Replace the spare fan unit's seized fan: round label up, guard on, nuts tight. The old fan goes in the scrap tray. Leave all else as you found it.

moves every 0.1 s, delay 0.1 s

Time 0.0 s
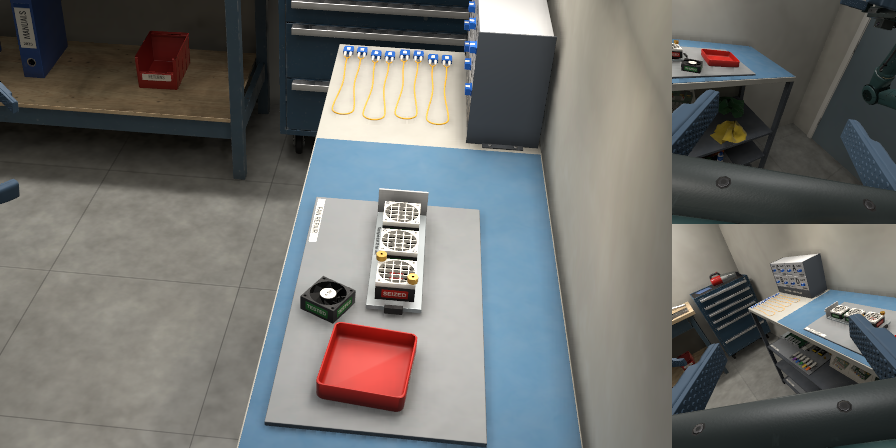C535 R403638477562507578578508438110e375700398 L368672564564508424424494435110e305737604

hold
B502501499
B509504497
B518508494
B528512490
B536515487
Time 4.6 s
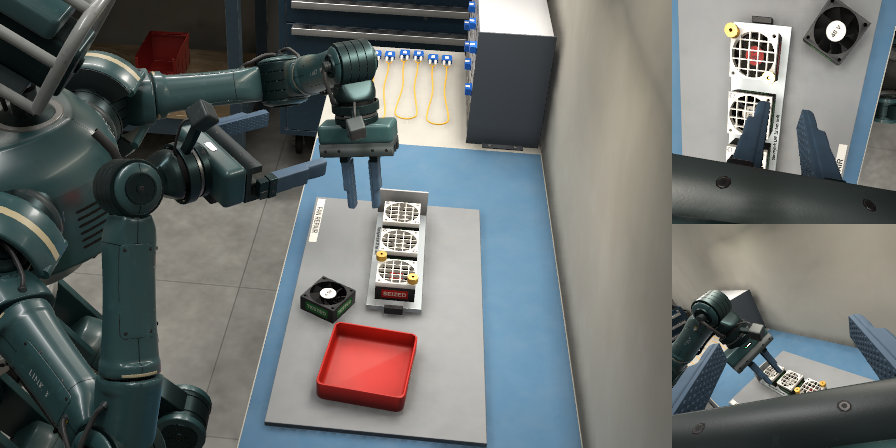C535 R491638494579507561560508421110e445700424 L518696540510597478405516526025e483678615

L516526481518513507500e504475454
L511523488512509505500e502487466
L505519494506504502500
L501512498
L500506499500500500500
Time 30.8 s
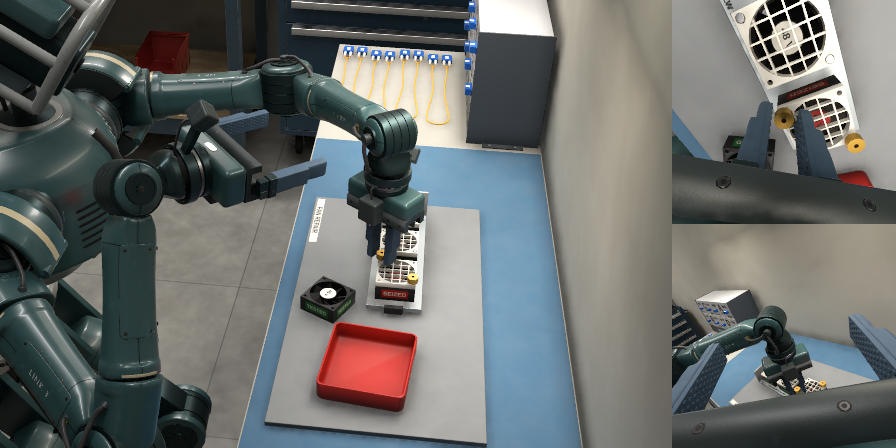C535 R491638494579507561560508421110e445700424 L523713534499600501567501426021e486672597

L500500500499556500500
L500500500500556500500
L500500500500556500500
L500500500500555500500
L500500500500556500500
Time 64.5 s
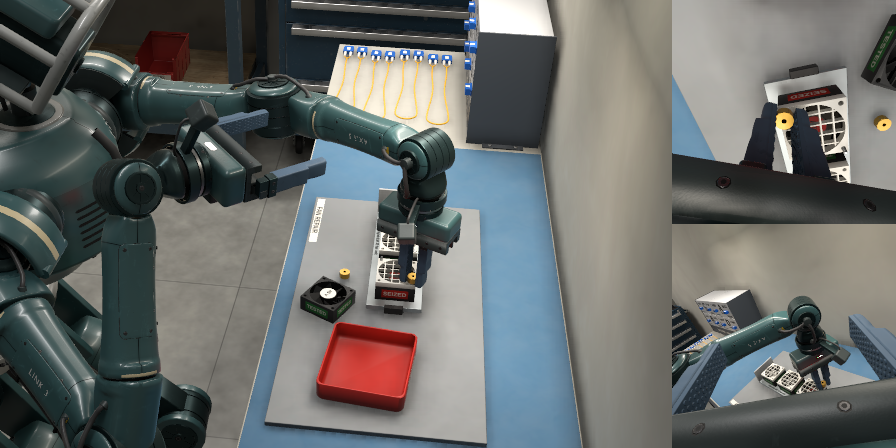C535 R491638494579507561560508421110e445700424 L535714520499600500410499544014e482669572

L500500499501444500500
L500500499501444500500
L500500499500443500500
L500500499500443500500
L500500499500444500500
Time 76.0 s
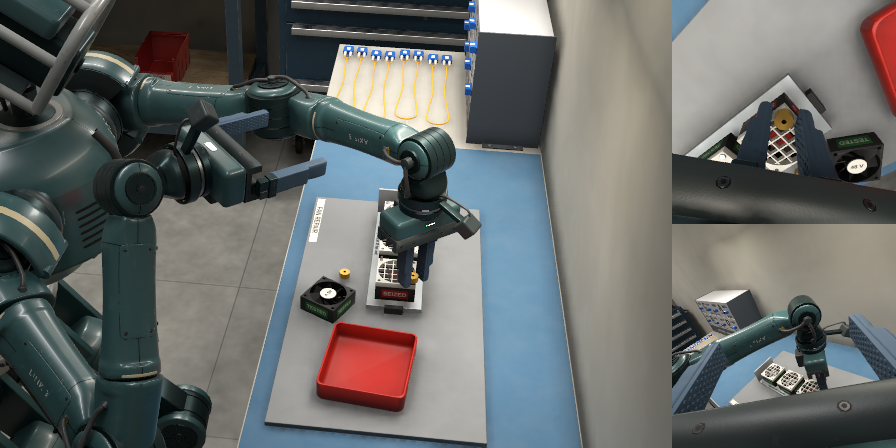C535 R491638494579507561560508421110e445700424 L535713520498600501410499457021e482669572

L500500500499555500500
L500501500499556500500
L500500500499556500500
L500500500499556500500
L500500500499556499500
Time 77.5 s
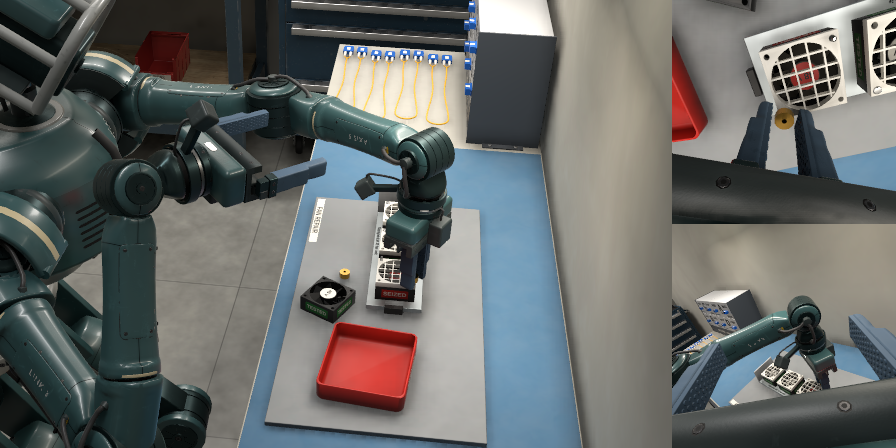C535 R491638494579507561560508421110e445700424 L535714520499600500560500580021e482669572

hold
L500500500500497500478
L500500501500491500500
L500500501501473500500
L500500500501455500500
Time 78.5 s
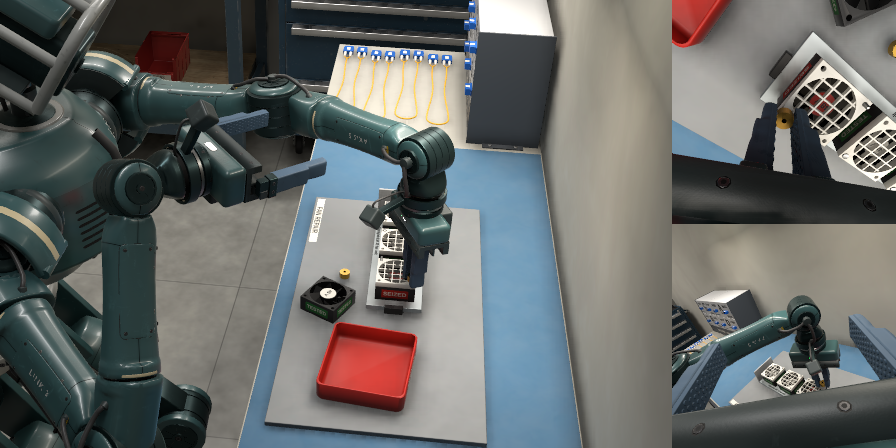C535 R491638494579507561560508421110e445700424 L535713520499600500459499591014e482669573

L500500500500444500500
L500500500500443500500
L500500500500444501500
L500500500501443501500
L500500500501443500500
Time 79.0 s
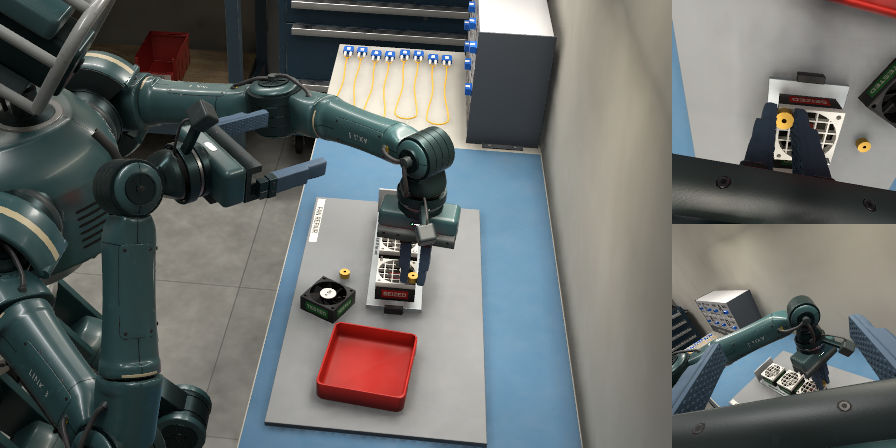C535 R491638494579507561560508421110e445700424 L535713520499600500401499515014e482668573

L500500500501443500500
L500500500500444500500
L500500500500443500500
L500500500501444500500
L500500500501444500500
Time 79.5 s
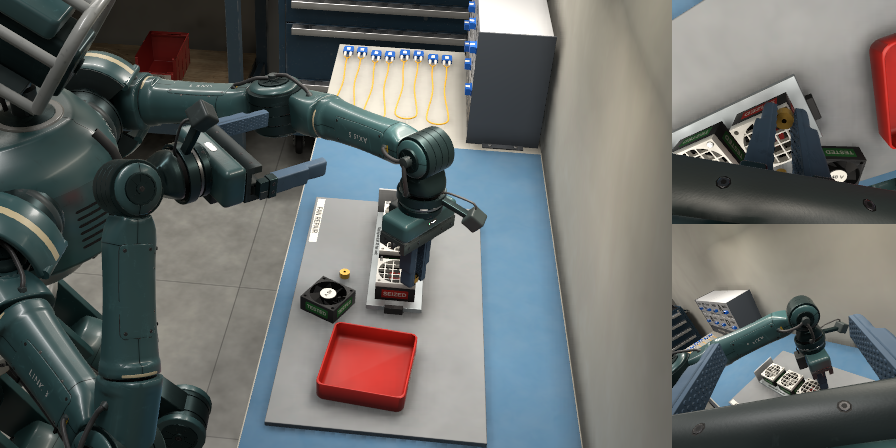C535 R491638494579507561560508421110e445700424 L535713520499600500435499424014e482668573

L500500500501443500500
L500500500500443500500
L500500500500444500500
L500500500501444501500
L500500500501443501500
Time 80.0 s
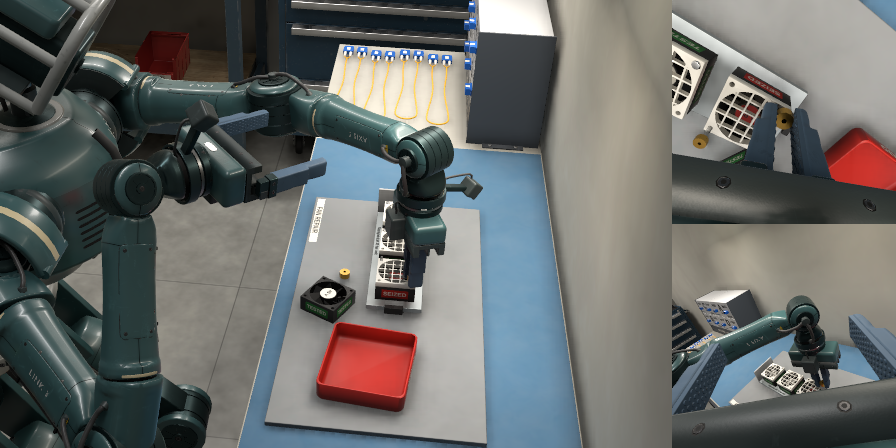C535 R491638494579507561560508421110e445700424 L535713520499600499530500405014e483668573

L500500500501444500500
L500500500501444500500
L500500500501443500500e500504499
L500500500501444500500
L500500500500444500500
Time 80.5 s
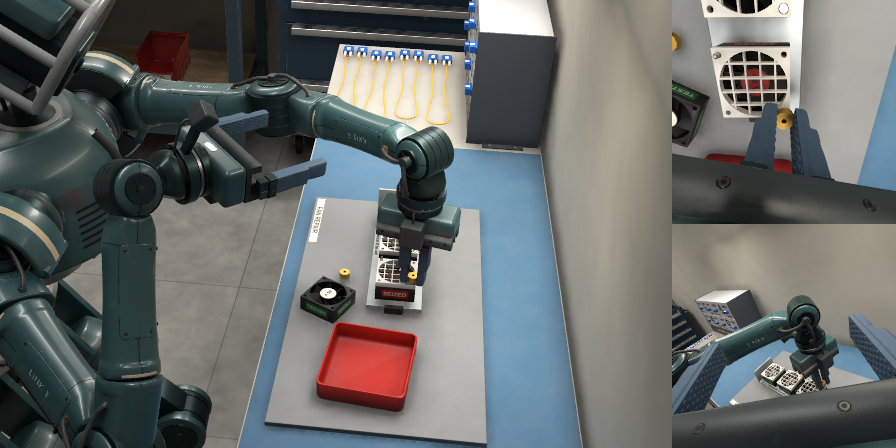C535 R491638494579507561560508421110e445700424 L535713520499600500597501475014e482668573

L500500500500446500500
L500500500500457501500
L500500500500471501500
L500500500500486500500
L500500500500495500500
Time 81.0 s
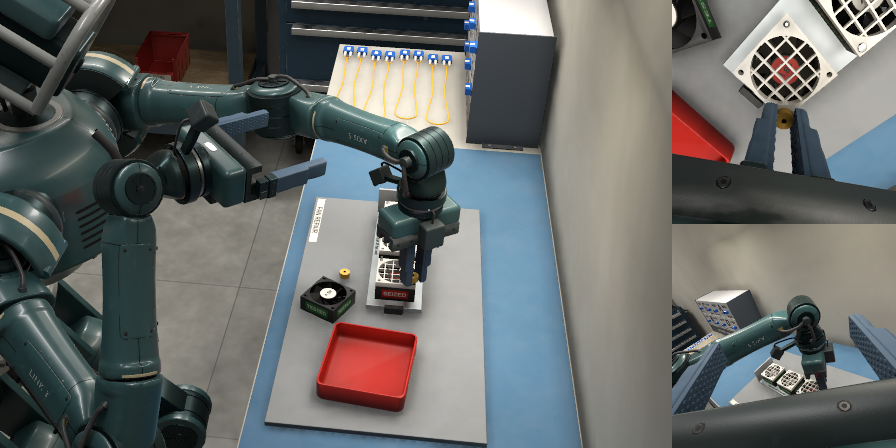C535 R491638494579507561560508421110e445700424 L535713520499600500589501547014e482669573

hold
hold
L500500500500506500510
L500500500500514500508
L500500500500530500500
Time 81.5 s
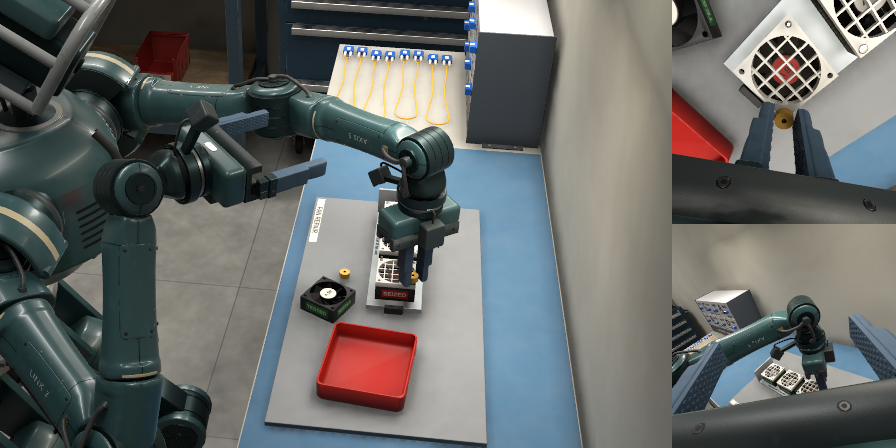C535 R491638494579507561560508421110e445700424 L535713520499600500590501543022e482669573

L500500500500545500500
L500500500499554500500
L500500500499556500500
L500500500499556500500
L500500500500556500500
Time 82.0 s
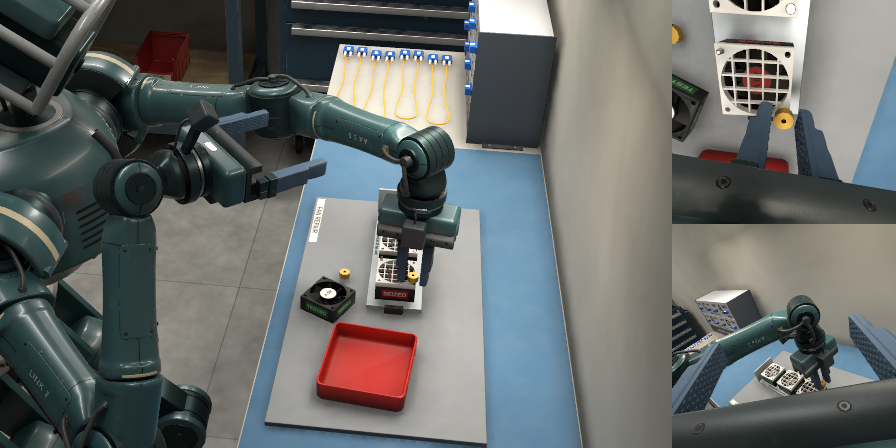C535 R491638494579507561560508421110e445700424 L535713520499600500592501461022e482669573

L500500500500556499500
L500500500499556499500
L500500501499556500500
L500500500499556500500
L500500499500555500500
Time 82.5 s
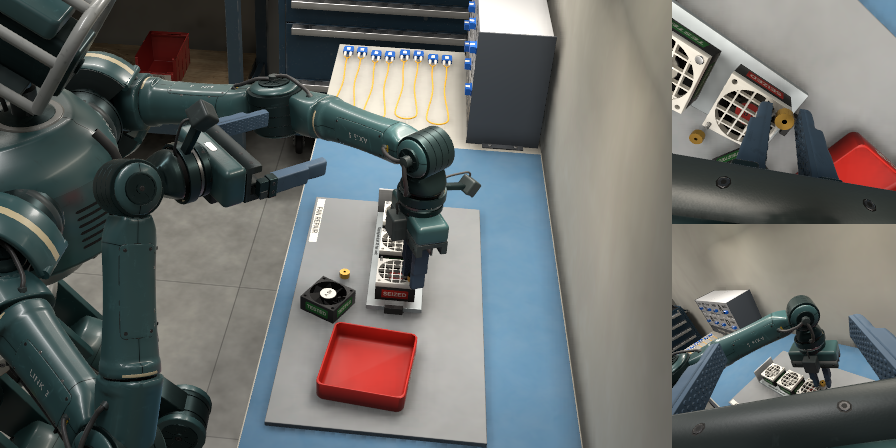C535 R491638494579507561560508421110e445700424 L535713521499600500517500402022e482669573

L500500500500556500500
L500500500499556500500
L500500501499556500500
L500500500499556500500
L500500500499556500500
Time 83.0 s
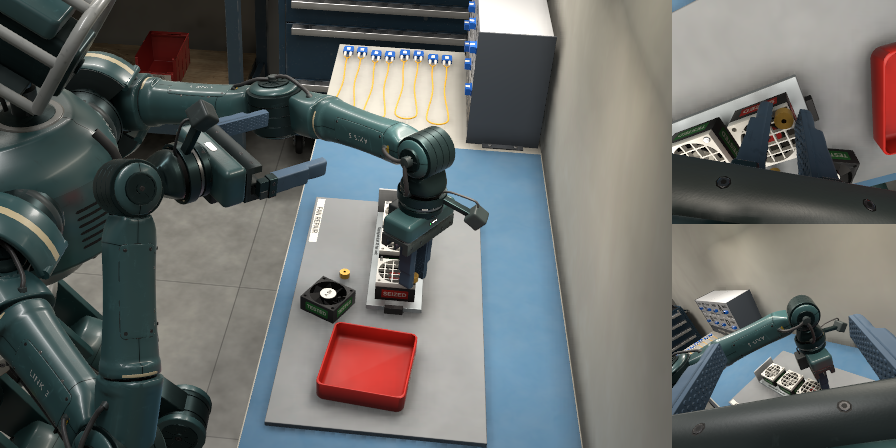C535 R491638494579507561560508421110e445700424 L534713520498600500426499433022e482669573

L500500500499555500500
L500500500499555499500
L500500500500555499500
L501500500500557500500
L500500500500556500500
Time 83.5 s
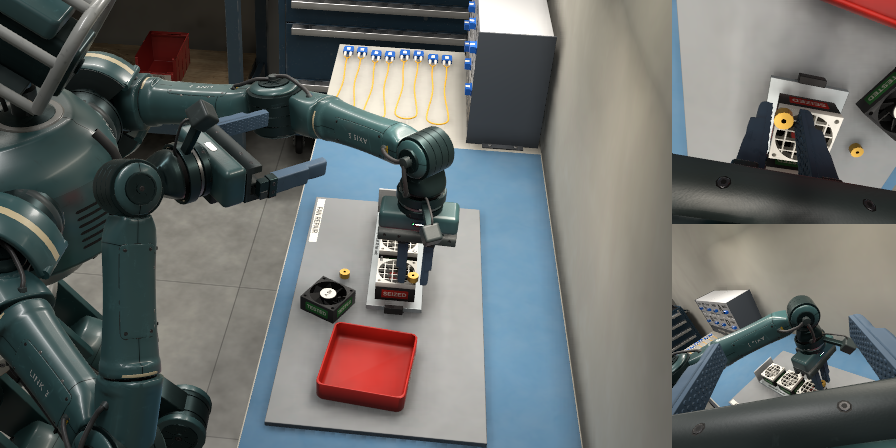C535 R491638494579507561560508421110e445700424 L535713520499600500403499525022e482669573

L500500500499556500500
L500500500499555500500
L500500500499556500500
L500501500499556500500
L500500500500556500500
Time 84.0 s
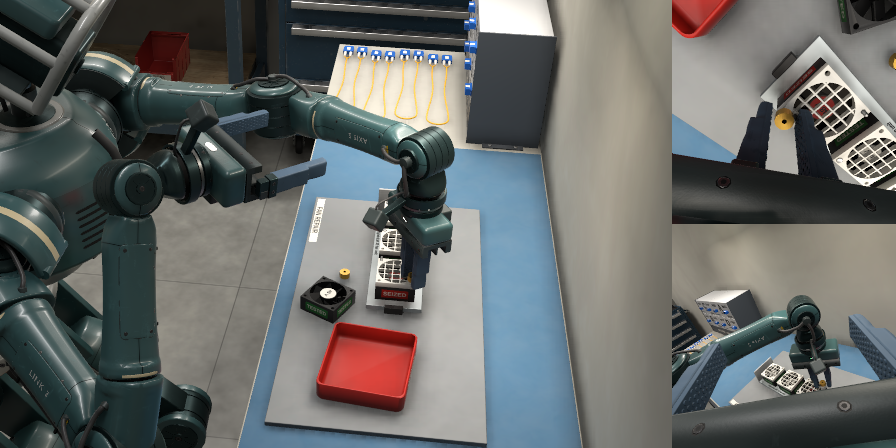C535 R491638494579507561560508421110e445700424 L535713520499600500469500595022e482669573

L500500500500556500500
L500500500500553500500
L500500501499542500500
L500500500499528500500
L500500500500514500500
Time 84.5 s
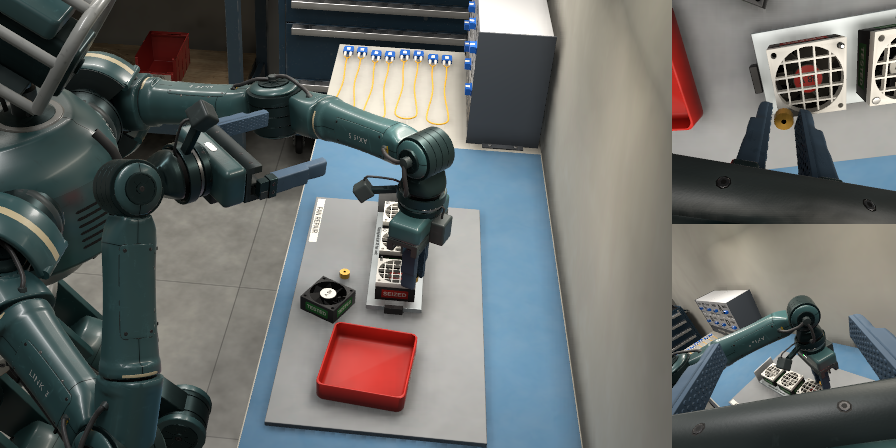C535 R491638494579507561560508421110e445700424 L535713520499600500553501585022e482669573

hold
hold
hold
L500500500500497500478
L500499500500491500500
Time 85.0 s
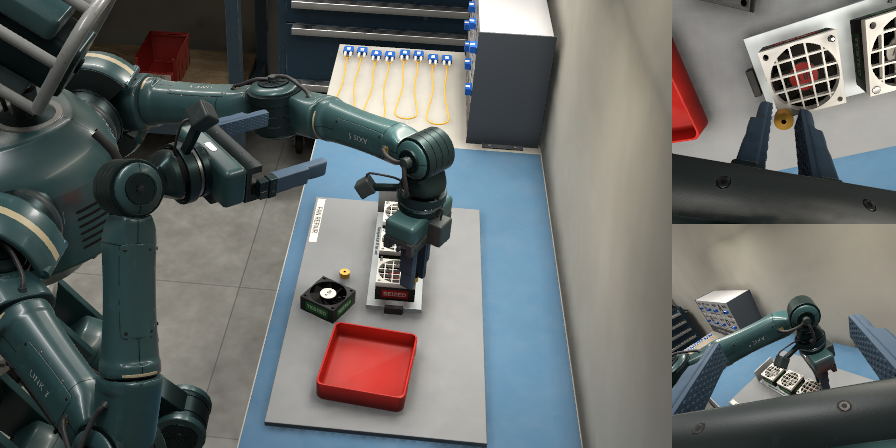C535 R491638494579507561560508421110e445700424 L535713520499600500559500581020e482669573

L501499500500474500500
L501499500500456500500
L501499500501445500500
L500499500501443500500
L500499500501443499500
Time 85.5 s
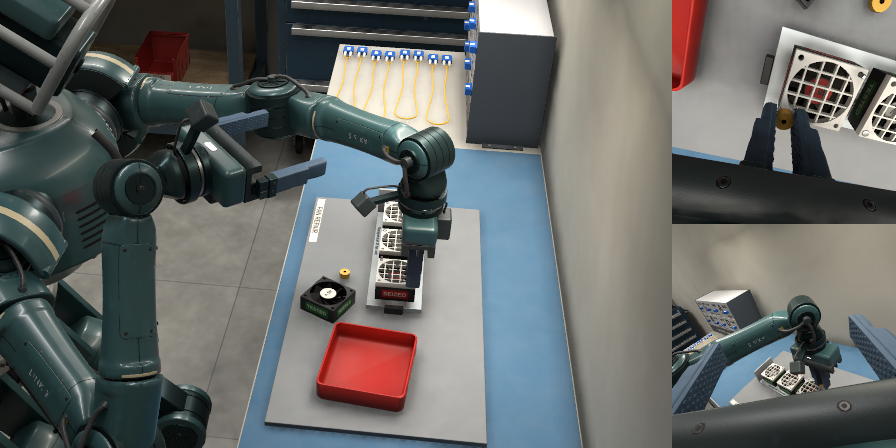C535 R491638494579507561560508421110e445700424 L535713520498600500498500600014e482669572

L500499500501443499500
L501499500501443500500
L500499500501444500500
L500499500501444500500
L500499500501444500500
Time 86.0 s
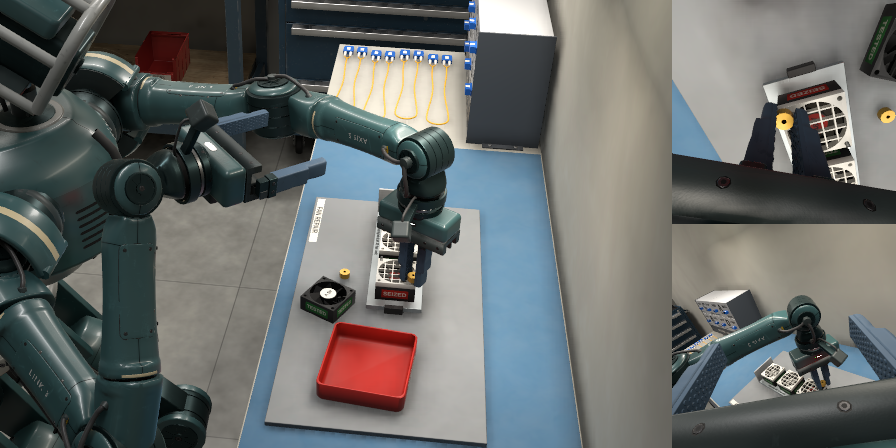C535 R491638494579507561560508421110e445700424 L535713520499600500414499551014e482668572

L500499500501444500500
L500499500501443500500
L500499500501444500500
L500499500501443500500
L500499500501444500500
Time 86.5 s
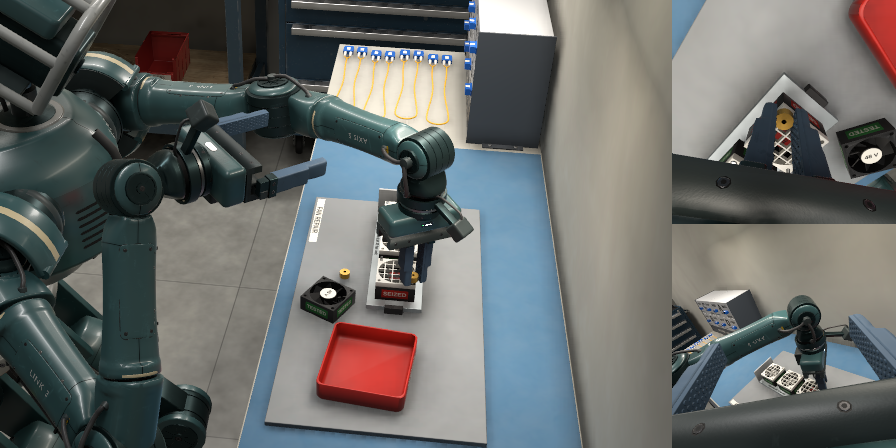C535 R491638494579507561560508421110e445700424 L535713520499600501411499455014e482668572

L500499500501444500500
L500499500501444500500
L500499500501445500500
L500499500501444500500
L500499500501444500500
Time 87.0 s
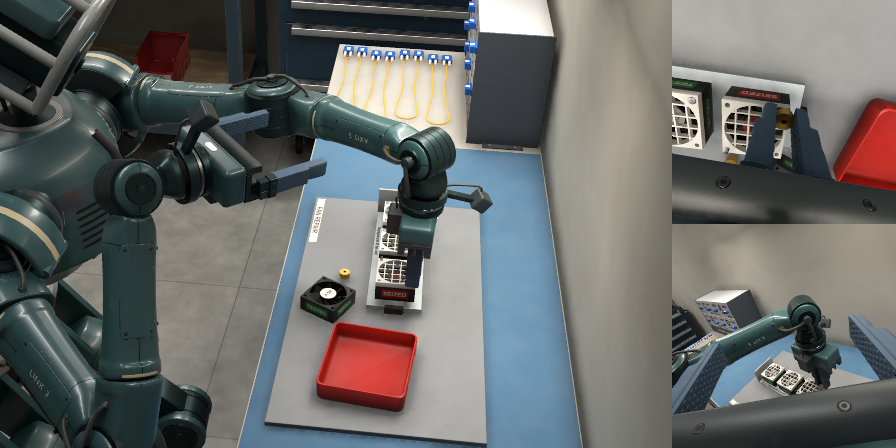C535 R491638494579507561560508421110e445700424 L535713520498600500490500400014e482668572

L500499500501444500500
L500499500501444500500
L500499500501444500500
L500499500501444500500
L500498500501443500500
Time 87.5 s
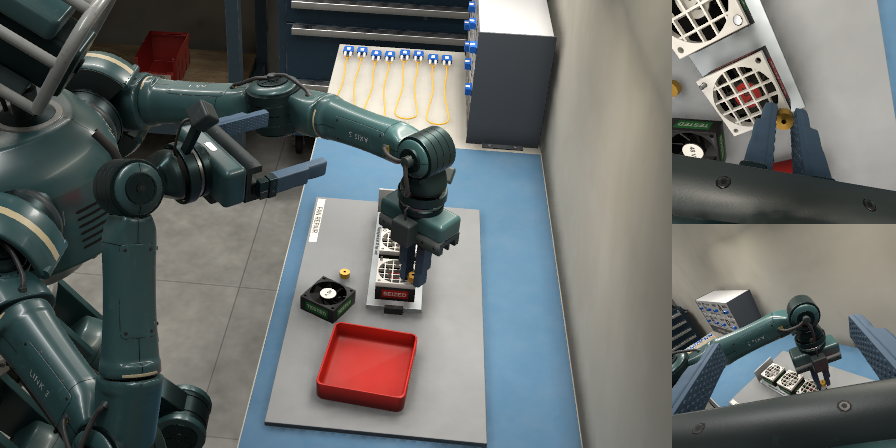C535 R491638494579507561560508421110e445700424 L535713520498600500579501439014e482668572

L500499500501444500500e501503498
L500500500501444500500
L500500500501446500500
L500500500500457500500
L500500500500473500500
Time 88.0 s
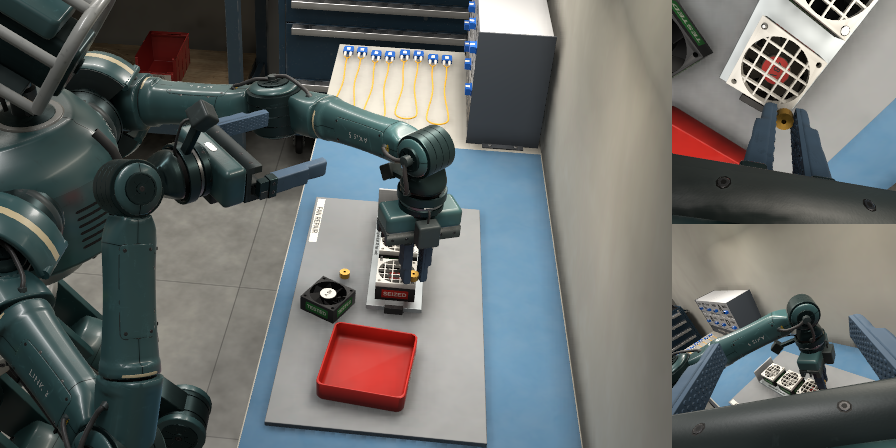C535 R491638494579507561560508421110e445700424 L535713520499600500595501532014e482668572

L500500500500486500500
hold
hold
hold
L499493500
L498486502500501500500
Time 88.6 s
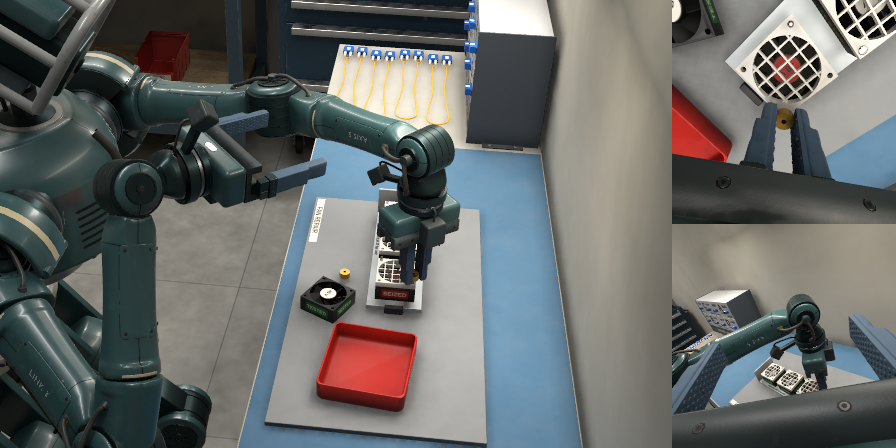C535 R491638494579507561560508421110e445700424 L535713520499600500588501548014e482668572

L490486511500506500500
L480490521500511500500
L472494530500515500500
L465497536499519500500
L460499541500522500500e498498565
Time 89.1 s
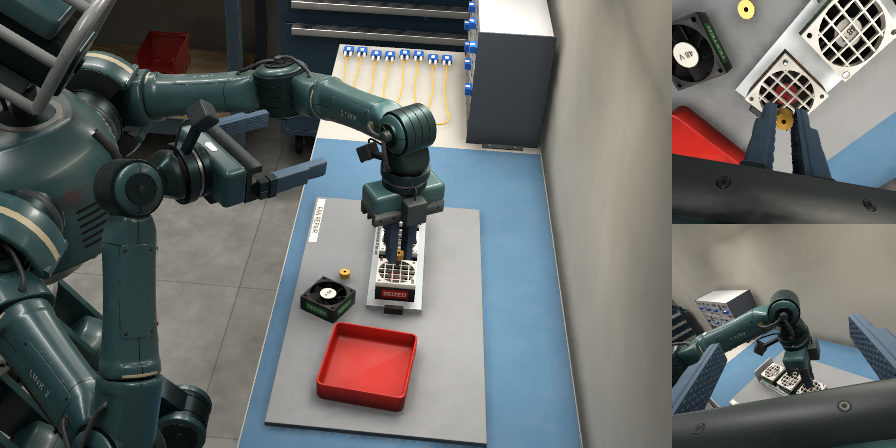C535 R491638494579507561560508421110e445700424 L528707528500600500593500536014e485667588

L457501544500523500500e492492563
L461509539500524501500e488492554
L471528529500525501500e490504541
L484540517501523501500e495516524
L493540507501516501500
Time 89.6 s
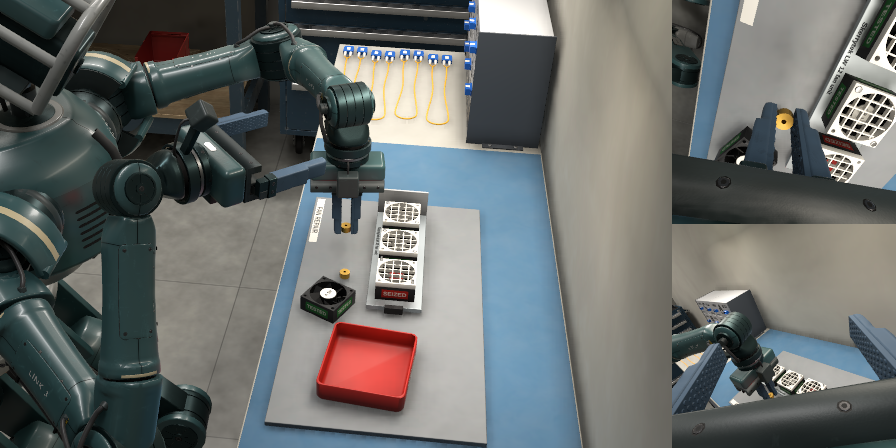C535 R491638494579507561560508421110e445700424 L509712547501600499600499496014e481666617

L498528502500509500500
L500518500
L501509500
L500504500
L500501500
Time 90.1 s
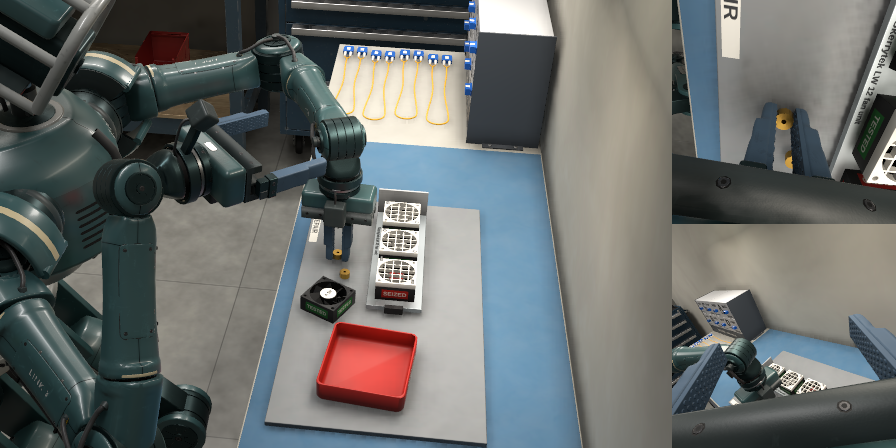C535 R491638494579507561560508421110e445700424 L507725549500600499598500479014e481672620

hold
hold
L500500500500500500540
L500500500500500500540
L500500500500500500540
L500500500500500500540
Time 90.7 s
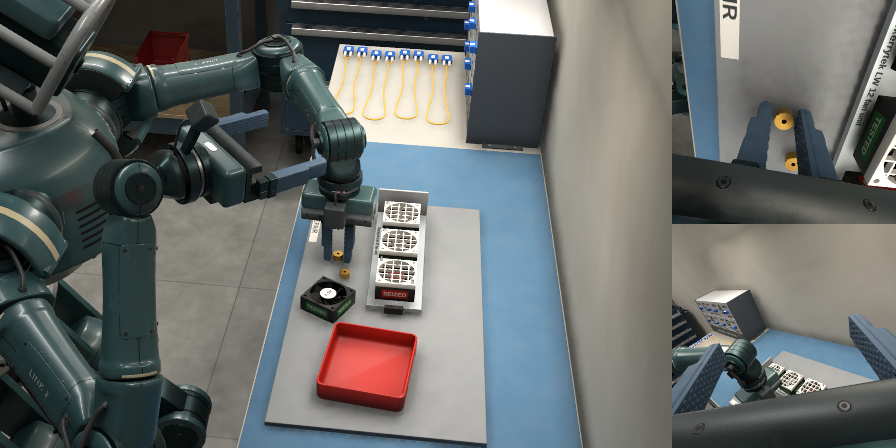C535 R491638494579507561560508421110e445700424 L507725549500600499598500479026e481673620

L500500500500500500533
hold
hold
hold
L500497500
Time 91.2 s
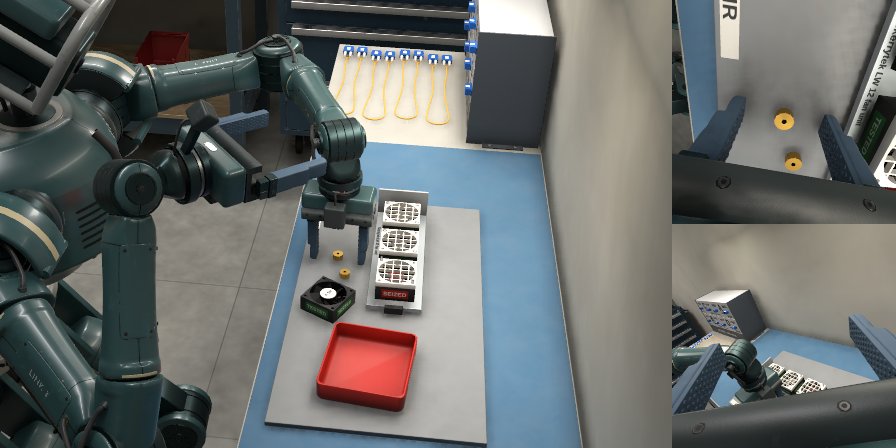C535 R491638494579507561560508421110e445700424 L507725549500600499598500479068e481673620

L500490500
L501482500500504497500
L502473499500515491500
L504468499501526484500
L507468497503533479500
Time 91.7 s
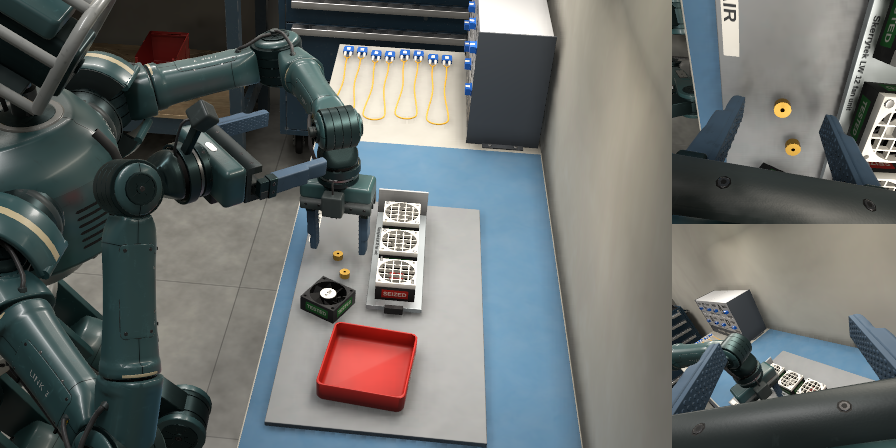C535 R491638494579507561560508421110e445700424 L507719549505600499596495471068e481669621

L512473492506535476500
L518480484509536475500
L522487477512535475500
L525491474515534475500
L526491473518532474500e504488480
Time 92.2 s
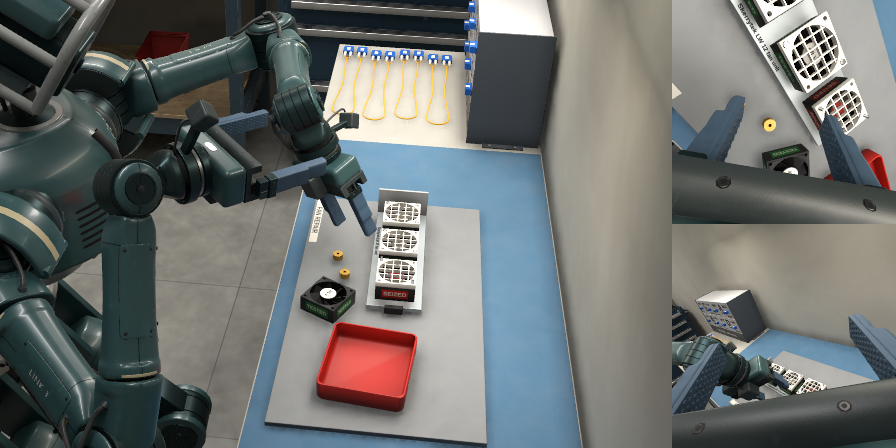C535 R491638494579507561560508421110e445700424 L514706543544590495552470420068e480662620

L526490473520530474500e503486478
L523494474521527475500
L520502478520522478500
L515510484515515484500
L508515492507507492500
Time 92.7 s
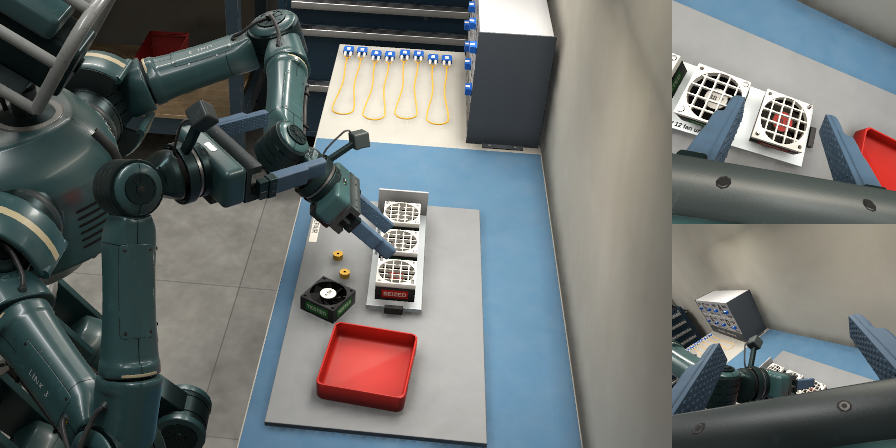C535 R491638494579507561560508421110e445700424 L527704530575565491494493400068e481657609

L502514497502502497500
L500509500
hold
hold
hold
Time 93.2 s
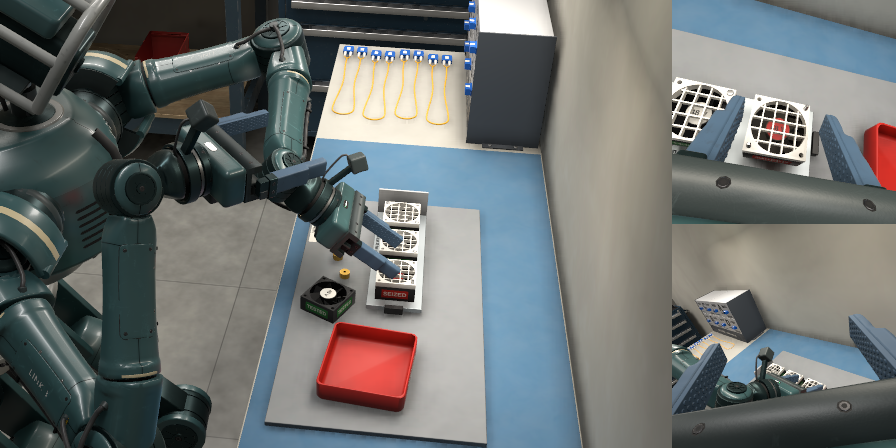C535 R491638494579507561560508421110e445700424 L529709527580560490488500401068e483660606

L501506500
L503512500500500501500
L504515500
L504513500
L503508500
hold
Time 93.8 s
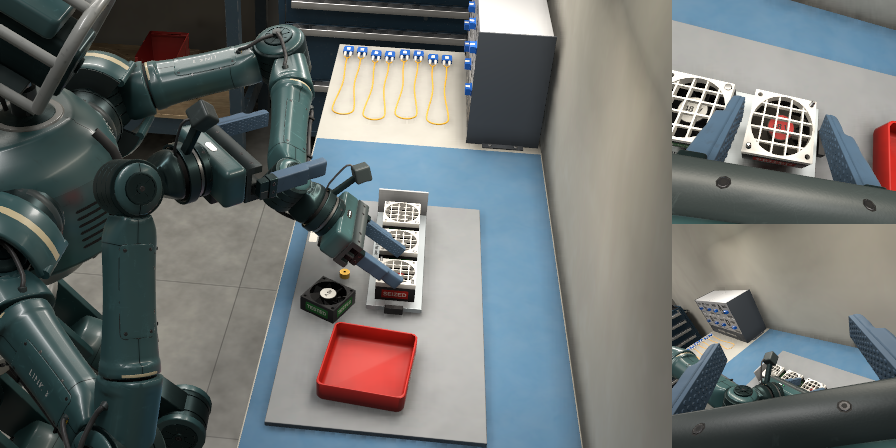C535 R491638494579507561560508421110e445700424 L530714527579561490488500401068e483663606

hold
hold
R500500500500500500496 L500500500500500500496
hold
R500500500500500500496
L500500500500500500496
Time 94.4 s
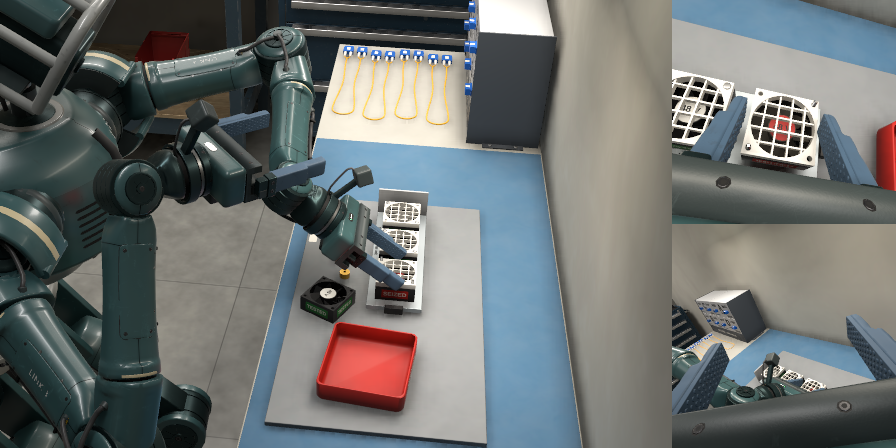C535 R491638494579507561560508421106e445700424 L530715527579561490488500401064e483663606

R500500500500500500496
L500500500500500500496
R500500500500500500496
L500500500500500500496
R500500500500500500496
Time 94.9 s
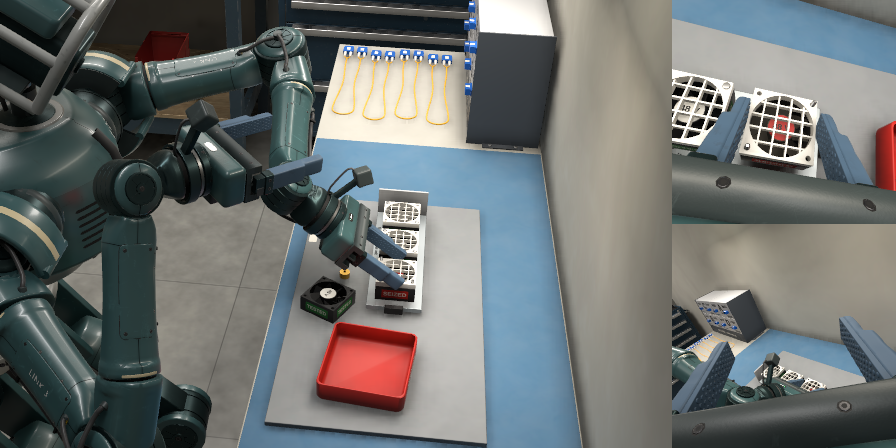C535 R491638494579507561560508421094e445700424 L530714527579561490488500401059e483663606

hold
R500500500500500500496
hold
R500500500500500500496
hold
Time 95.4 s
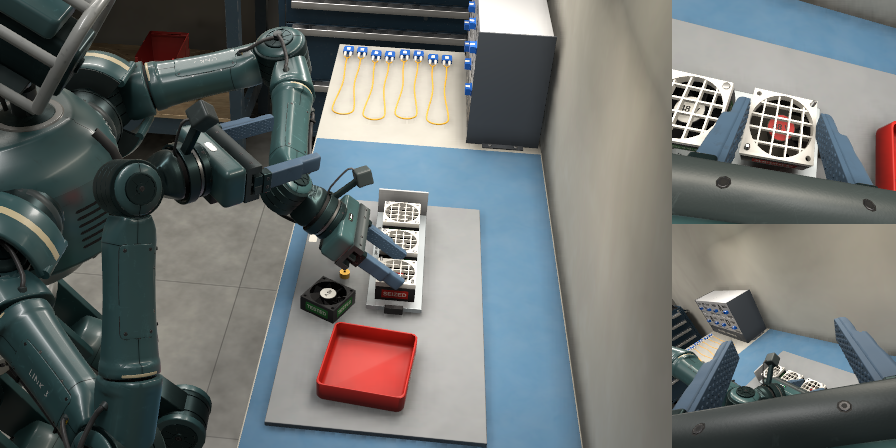C535 R491638494579507561560508421086e445700424 L530714527579561490488500401059e483663606

R500500500500500500496
hold
R500500500500500500496
hold
R500500500500500500496
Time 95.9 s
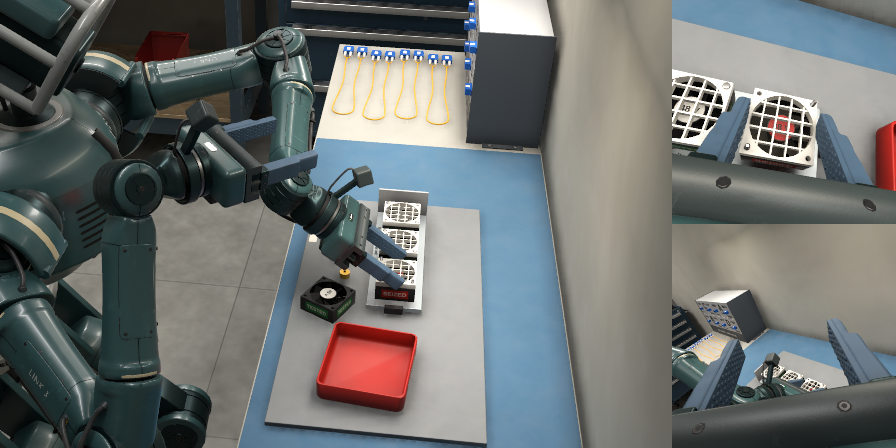C535 R491638494579507561560508421074e445700424 L530714527579561490488500401059e483663606

hold
R500500500500500500496
hold
L500498500
L500494500
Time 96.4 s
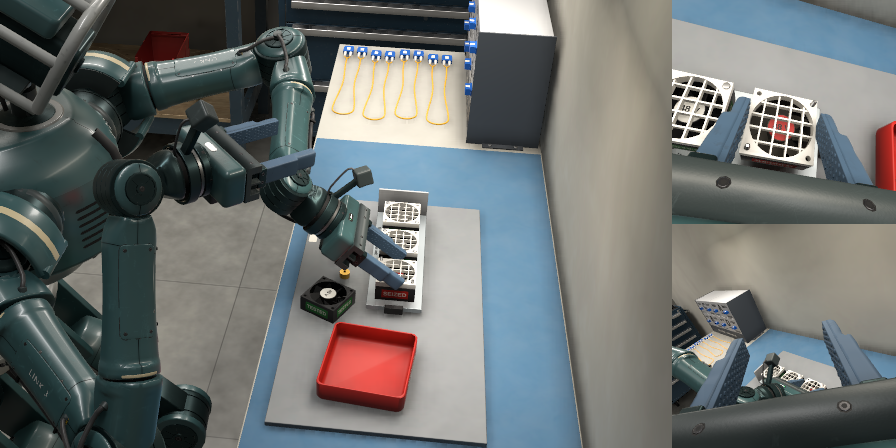C535 R491638494579507561560508421066e445700424 L530714527579561490488500401059e483663606

L500489500
L500485500
L498484506e496488507
L495485517500501500500
L489490533500503500500
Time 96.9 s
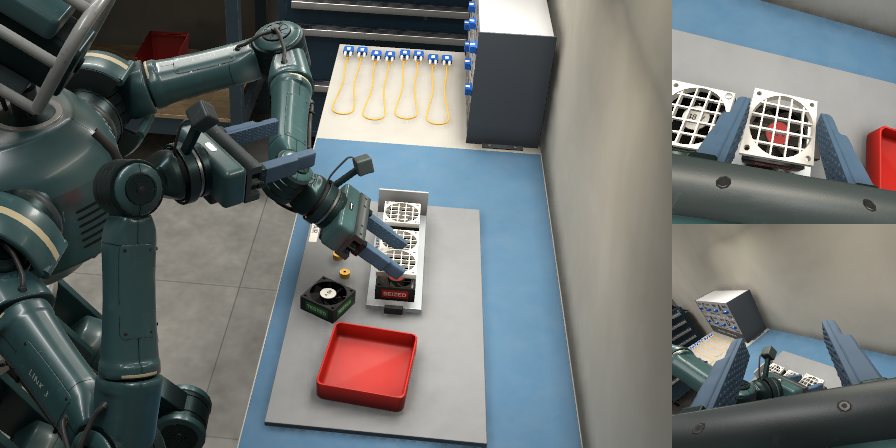C535 R491638494579507561560508421066e445700424 L530709528579560490488500401059e483660607

L484495548501504500500
R502503502499501501500 L480499558501505500500e474501563
R504509505499503502500 L479500561500505500500e465503567
R510519509498506505500 L479501563500505500500e456508568
R518532515497510509500 L480501562501505500500e449514563
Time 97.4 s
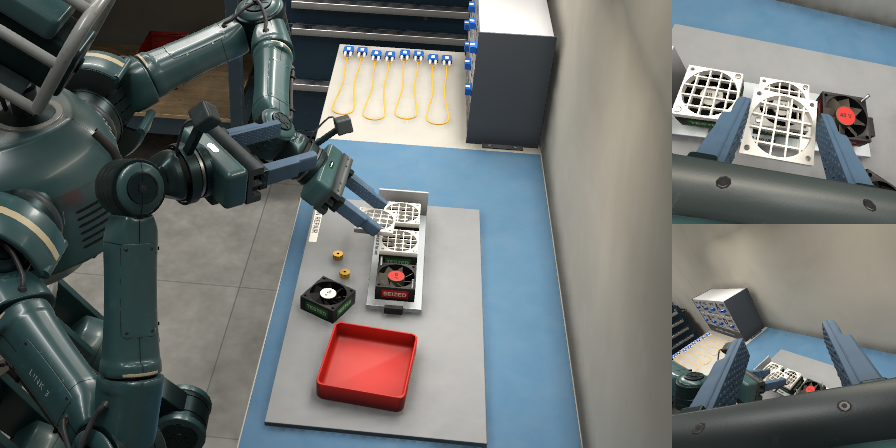C535 R492640495580509559559508420066e445700424 L522706552578560484480500402059e472659634

R524543519495514511500 L482513553501504500500e451520552
R526548521494517512500 L488531537e466524534
R527551522494518513500 L494541521500501500500e483525517
R528553523495518514500 L498538509e496519506
R527552522495518513500 L499527502e502511500
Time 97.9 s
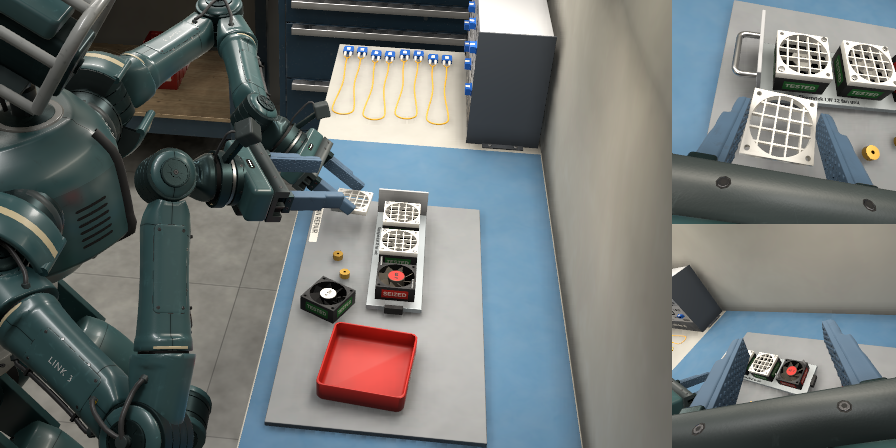C535 R504661504589529537535510407066e453699432 L514716575577560480474500403059e452669657

R526552522494518512500e521490527 L500516500e503505498
R525552523494518512500e520474522 L500508500
R525550522494518511500e520465524 L500503500
R526548524495516510500e520467531
R530543527496513508500e518472534
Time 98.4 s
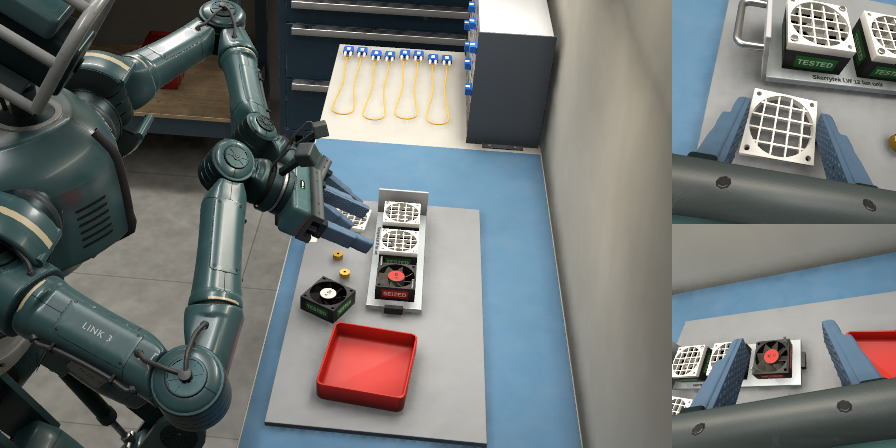C535 R518688516587550503501505400066e465692446 L514723576578560479474500403059e452673657

R528537527497508505500e514476532
R521533521e508482521
R512529513e504491512
R505524506501500501500e501502504
R501516502e500506501
